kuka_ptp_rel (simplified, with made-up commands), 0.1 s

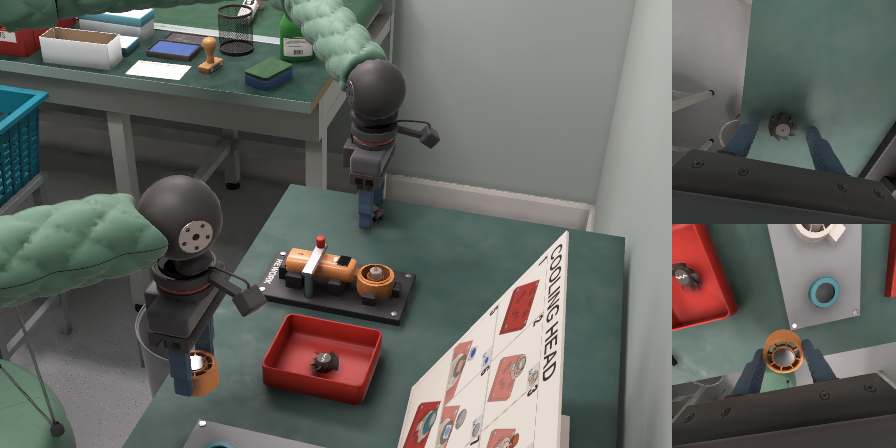R joints 98 46 -98 101 -85 87 -133, 800 -228 73, 0 0 -100, 12 -99 0, 50. L joints 91 47 -94 95 90 -87 56, 835 261 16, 0 0 -100, 12 -99 0, 65. Torso joints 504. Camera 1252 -900 801, -32 77 -55, 92 39 1

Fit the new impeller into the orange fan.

R: GRIP(40.4)
L: PTP_REL {A1 0.00, A2 -0.03, A3 0.01, A4 -0.08, A5 0.03, A6 -0.03, A7 -0.05}
L: GRIP(24.7)
